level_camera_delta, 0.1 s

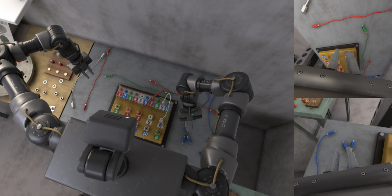R 184 1133 186, 10 75 -66, -99 1 -14, 21. L -353 1042 466, 23 95 -21, 69 0 73, 21. Base. Camera 1238, -4 95 30, 100 4 0

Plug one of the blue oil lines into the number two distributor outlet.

R490512498489516500500 L500500500 B500500500
